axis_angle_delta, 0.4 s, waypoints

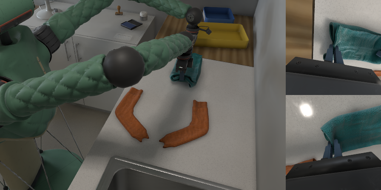R 777 212 49, 7 7 -100, 19 98 8, 7. L 820 424 50, 2 -20 -98, -20 -96 19, 6. Base. Camera 684 -832 840, -7 74 -66, 99 11 2

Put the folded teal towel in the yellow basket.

right position: -0.1 0.1 2.0; rotation: -0.96 -0.28 -0.08 4.5; gripper: 0.6
left position: 0.0 -0.2 2.0; rotation: -0.42 -0.91 0.02 2.1; gripper: 0.4
base: 0.0 0.0 0.0
